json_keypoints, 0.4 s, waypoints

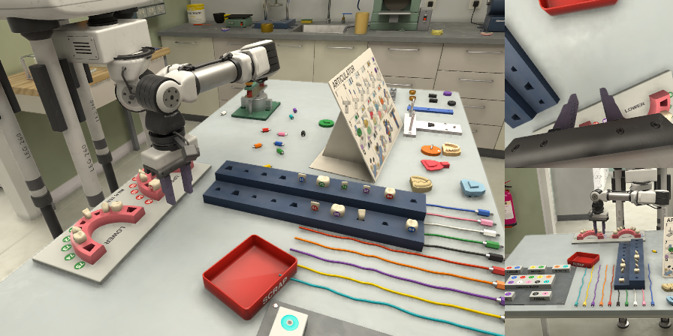R 516 -261 110, 1 0 -100, -27 -96 -1, 40. Base. Camera 904 -759 531, -34 79 -52, 93 37 -5
{"arm": {"points": [515.0, -261.7, 229.9, 523.8, -232.4, 110.1, 507.4, -290.0, 109.7]}, "base": [0.0, 0.0, 0.000]}

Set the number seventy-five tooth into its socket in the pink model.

{"arm": {"points": [633.2, -171.5, 229.4, 638.5, -140.6, 109.8, 627.9, -199.5, 109.1]}}
